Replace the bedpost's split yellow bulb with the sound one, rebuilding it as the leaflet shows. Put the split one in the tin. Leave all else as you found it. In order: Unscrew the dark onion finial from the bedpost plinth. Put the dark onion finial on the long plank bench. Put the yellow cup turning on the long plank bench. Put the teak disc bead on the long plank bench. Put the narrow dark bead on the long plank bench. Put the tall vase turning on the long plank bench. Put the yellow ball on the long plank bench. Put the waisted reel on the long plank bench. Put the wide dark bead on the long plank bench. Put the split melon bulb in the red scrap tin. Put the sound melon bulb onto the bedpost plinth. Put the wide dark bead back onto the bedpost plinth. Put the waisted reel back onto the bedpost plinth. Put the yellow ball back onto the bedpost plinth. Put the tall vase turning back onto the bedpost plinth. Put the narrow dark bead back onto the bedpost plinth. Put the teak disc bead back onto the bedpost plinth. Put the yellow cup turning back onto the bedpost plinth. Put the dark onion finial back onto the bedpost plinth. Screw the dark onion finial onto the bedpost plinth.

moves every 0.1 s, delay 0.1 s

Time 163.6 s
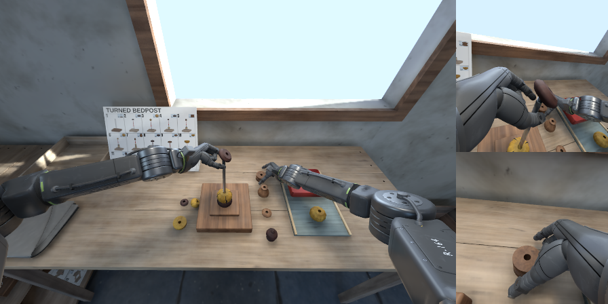C542 R543656384445582517529500596058t513491604i513587604m505536562r492534555l482532550e590586295 L498597348582557499498502400014t512479605i513441606m505464562r492466555l482467550e395569288 E500542

L486491498t500516500i500484500
L488489498500500504500t500515500i500486500
L491487498500500509500
L495485498500500515500
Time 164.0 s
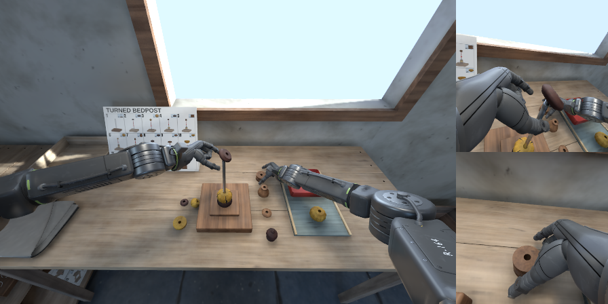C542 R543656384445582517529500596058t513491604i513587604m505536562r492534555l482532550e590586295 L494594348581559499498501400040t512496605i512425606m505464562r492466555l482467550e393565287 E500542

L499483498500500520500
L502483498500500523500
Re498501501 L504483498500501524500e518467519
L506484498500501525500
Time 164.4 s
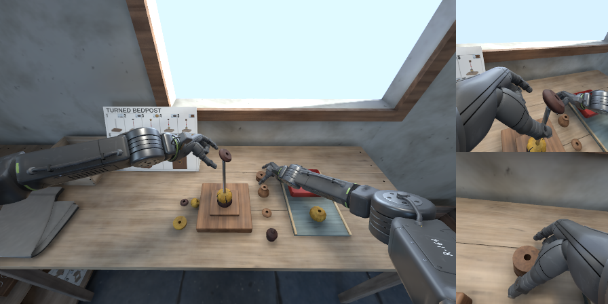C542 R543656384445582517529500596058t513491604i513587604m505536562r492534555l482532550e590586295 L493589347563577499498501400044t512499605i512423606m505464562r492466555l482467550e397556291 E500542

L508484498500500525500
L512483498500500525500
L514484499500500525500
L515486499500500522500
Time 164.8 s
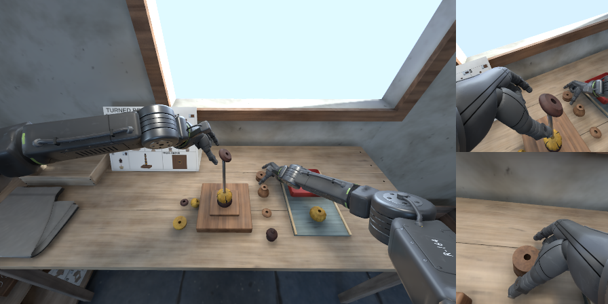C542 R543656384445582517529500596058t513491604i513587604m505536562r492534555l482532550e590587295 L496584347539592499497500400044t512499605i512423606m505464562r492466555l482467550e406545298 E500542

L514489499501500519500e534471515
L509493499501500512500e524478509
hold
L501498499500500502500
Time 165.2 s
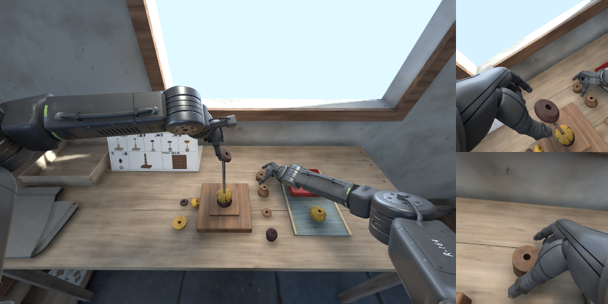C542 R543656384445582517529500596058t513491604i513587604m505536562r492534555l482532550e590587294 L499582347524597500497501400044t512499605i512423606m505464562r492466555l482467550e414537302 E500542

hold
hold
hold
L503508498t500497500i500503500
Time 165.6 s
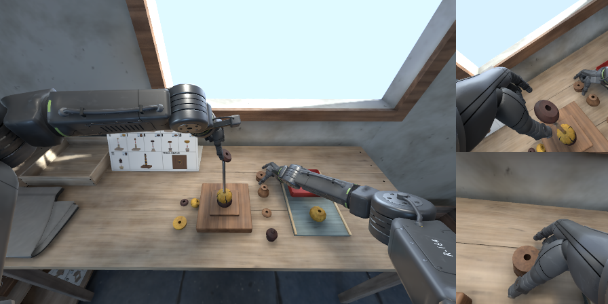C542 R543656384445582517529500596058t513491604i513587604m505536562r492534555l482532550e590587295 L499582347523597500497500400044t512499605i512423606m505464562r492466555l482467550e415537302 E500542

L505517498
L505520498i500503500
L503518498t500498500i500503500
L502511498t500498500i500503500
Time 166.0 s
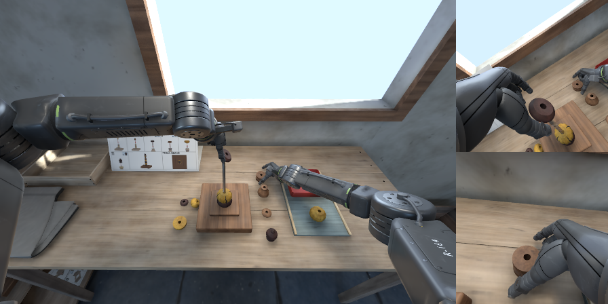C542 R543656384445582517529500596058t513491604i513587604m505536562r492534555l482532550e590587294 L500587347523597500497500400039t512496605i512427606m505464562r492466555l482467550e416540303 E500542

L501506498t500498500i500503500
Lt500498500i500503500
Lt500498500i500504500
Lt500498500
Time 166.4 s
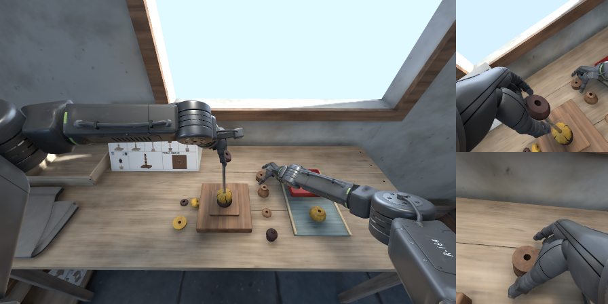C542 R543656384445582517529500596058t513491604i513587604m505536562r492534555l482532550e590587295 L501589347523597500497500400035t512494605i512430606m505464562r492466555l482467550e416541303 E500542

L499499499t500498500i500504500
Lt500498500i500505500
Lt500497500i500505500
Lt500497500i500506500
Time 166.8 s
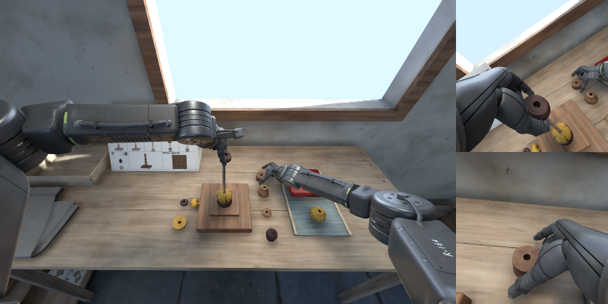C542 R543656384445582517529500596058t513491604i513587604m505536562r492534555l482532550e590587295 L501589347523597500497500400030t512492605i512435606m505464562r492466555l482467550e416541303 E500542

Lt500497500i500502500
Lt500496500
Lt500496500
Lt500496500
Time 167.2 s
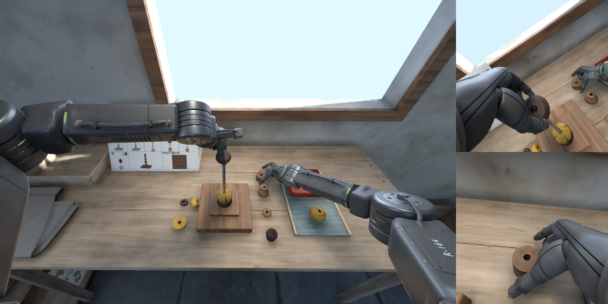C542 R543656384445582517529500596058t513491604i513587604m505536562r492534555l482532550e590587294 L501589347523597500497500400024t512487605i512436606m505464562r492466555l482467550e416541303 E500542

Lt500495500
Lt500495500
L499500499t500494500
Lt500496499i501507499
Lt500494498i501510498m500500497r500500498l500500498
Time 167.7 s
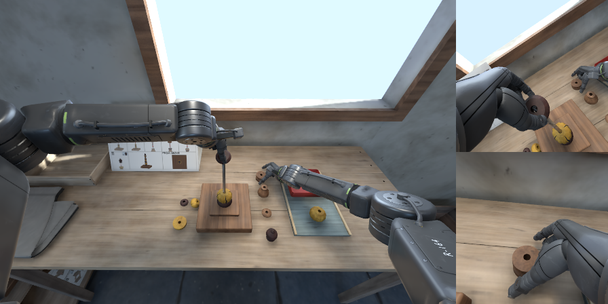C542 R543656384445582517529500596058t513491604i513587604m505536562r492534555l482532550e590587295 L501589347523597500497500400021t513484605i513436606m505464562r492466555l482467550e416541303 E500542

hold
Lt500492499i501509499r499500498
L499499498m500500497r499500498l500500498
R502494497t500508501i500495501 Lr500500498
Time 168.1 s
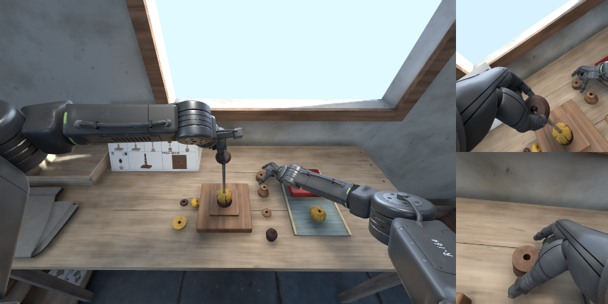C542 R543656384445582517529500596058t513491604i513587604m505536562r492534555l482532550e590587294 L501589347523597499497500400020t513483604i513438606m505464559r492466553l482467548e416541303 E500542

R507487496t500513501i500489501 Li501510498m500500497r500500498l501500498
R511473494t500513500i500487500 Lm500500497r500500498l501499498
R513457493t500510500i500489500 Lt500492499i501512498r500500498
R507447489500500501500t500510500i500489500e529470493 Lt500491498m500500498r500500498l500500498
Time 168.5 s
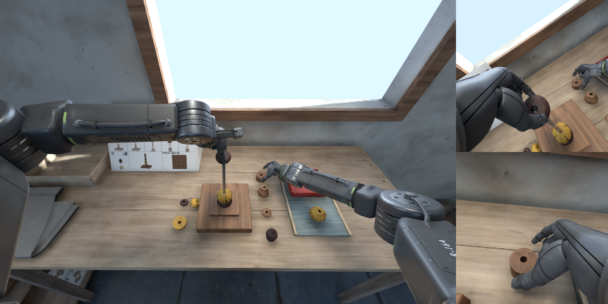C542 R546649383445582517530500596036t513506605i513573605m505536562r492534555l482532550e596583293 L500589347523597499497500400019t513483605i513438606m505463555r492466550l482466545e416541303 E500542

R497446483500499502500t500513500i500488500e527472491 Lm500499498r500499498l500500498
R491456480501497507500i500489500e522480491
R490469482502495513500t499509500i500488500
R489478481502494519500t500509500i500495500
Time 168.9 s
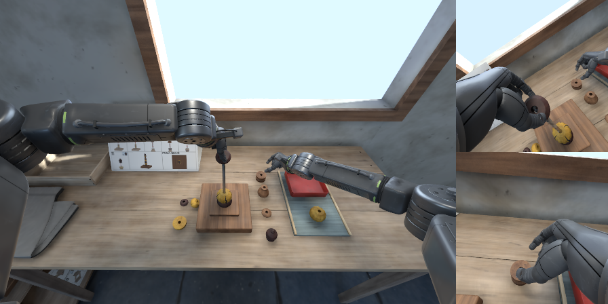C542 R544634378439578517528500596017t513518605i513559606m505536562r492534555l482532550e604575289 L500589347523597499497500400018t514481604i513437606m505462553r492465548l482466544e416541303 E500542

R487478478503493522500t500503500i500494500 Lr500499499l500499499
R484476473503492524500t500502500i500498500
R481473470503492524500t500504499i501493499m500500499
R479472469503492524500t500502500i500499500m500501500
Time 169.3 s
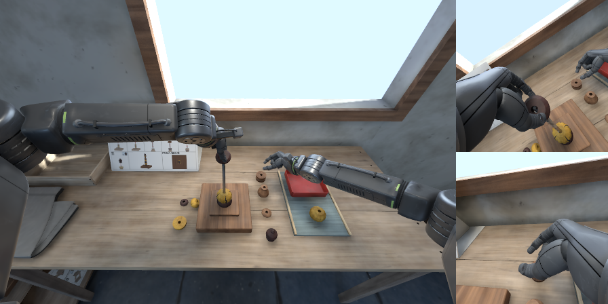C542 R540627372423562514520503598010t513522605i513555606m505536562r492534555l482532550e610575284 L500589347523597499497500400018t513481604i513438606m505462553r492464547l482465543e416541303 E500542

R478472468503492524500t500502500
R478473468503492524500m500500501
R478473468503492524500
R479475471503492524500
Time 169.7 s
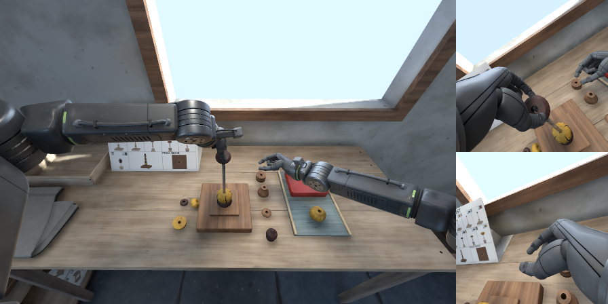C542 R532616361407535508510503599008t513525605i513554606m505537563r492534555l482532550e613574280 L500589347523597499497500400018t514481604i513438606m505462553r492464547l482465543e416541303 E500542

R483480477503492523500
R485484482503492523500
R486487485503493522500
R479484483502494518500
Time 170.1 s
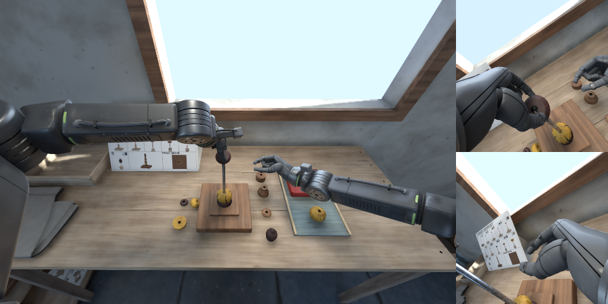C542 R526610355400510501501501600008t513525605i513554606m505537563r492534555l482532550e613574280 L500589347523597499497500400018t514481604i513438606m505462553r492464547l482465543e416541303 E500542

R466476479
R455472479
R448472482500499502500
R452478487
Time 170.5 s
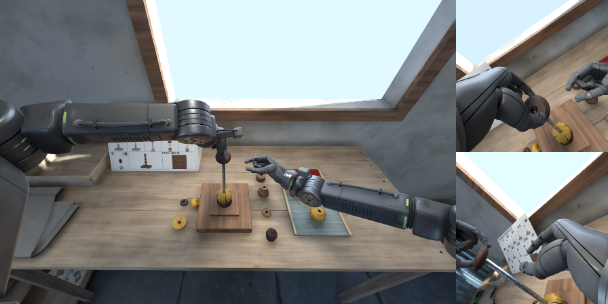C542 R516603349400500498498500600008t513525605i513554606m505537563r492534555l482532550e611580280 L500589347523597499497500400018t514481604i513438606m505462553r492464547l482465543e416541303 E500542

R463486492
R474493495
R481496497
R483498497
